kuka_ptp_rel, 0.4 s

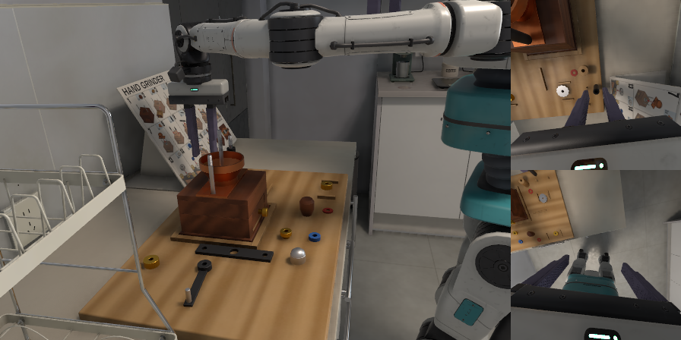R joints 128 13 -84 99 -51 97 -90, 305 7 347, 0 0 -100, 0 -100 0, 128. L joints 89 39 -90 56 90 -89 -50, 596 352 103, 0 0 -100, 92 39 0, 33. Torso joints 394. Base. Camera -36 998 415, 56 -74 -38, -81 -58 -5

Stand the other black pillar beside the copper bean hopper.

L: PTP_REL {A1 -2.47, A2 -0.33, A3 0.10, A4 -0.63, A5 -0.77, A6 2.28, A7 -0.27}
